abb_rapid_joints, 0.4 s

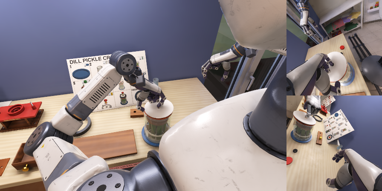R joints 81 88 -73 117 103 -62 -15, 454 -341 216, 0 0 -100, 73 68 0, 62, tips 14 8 124, 23 85 126, 6 85 125, -10 40 66, -22 39 60. L joints 63 26 -54 113 87 -91 -7, 407 11 188, -14 11 -98, -3 99 12, 36, tips 15 -12 112, 15 -82 113, 6 -43 74, -10 -40 66, -22 -39 59. Torso joints 746. Base. Camera 2 203 621, 72 -29 -63, -39 -92 -2
T_ROB_R: MoveAbsJ [81.1,87.7,-72.6,117.3,102.9,-61.7,-15.2], vmax, fine, tool0;
T_ROB_R: g_MoveTo 62.0;
T_ROB_R: Set_thumb [14.4,8.2,124.1];
T_ROB_R: Set_index [23.4,85.3,125.6];
T_ROB_R: Set_middle [6.1,85.0,124.9];
T_ROB_R: Set_ring [-9.8,40.4,66.2];
T_ROB_R: Set_little [-21.6,39.1,60.0];
T_ROB_L: MoveAbsJ [63.2,25.9,-53.6,112.8,87.4,-91.3,-6.7], vmax, fine, tool0;
T_ROB_L: g_MoveTo 36.0;
T_ROB_L: Set_thumb [15.2,-11.7,112.4];
T_ROB_L: Set_index [14.6,-81.9,113.1];
T_ROB_L: Set_middle [6.1,-43.5,74.1];
T_ROB_L: Set_ring [-10.1,-40.2,65.9];
T_ROB_L: Set_little [-21.5,-39.2,59.3];
Set_torso [745.6];
Set_base [0.0,0.0,0.0];

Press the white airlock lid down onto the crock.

T_ROB_R: g_MoveTo 61.8;
T_ROB_R: Set_thumb [14.6,7.9,124.1];
T_ROB_R: Set_middle [6.1,85.2,124.9];
T_ROB_R: Set_ring [-9.8,40.6,66.3];
T_ROB_R: Set_little [-21.4,39.1,60.1];
T_ROB_L: MoveAbsJ [62.6,25.9,-54.0,112.8,86.9,-90.9,-7.1], vmax, fine, tool0;
T_ROB_L: g_MoveTo 36.3;
T_ROB_L: Set_thumb [15.1,-11.6,112.4];
T_ROB_L: Set_middle [6.1,-43.6,74.6];
T_ROB_L: Set_ring [-10.1,-40.2,65.7];
T_ROB_L: Set_little [-20.8,-39.5,59.3];
Set_base [0.0,-0.2,0.0];
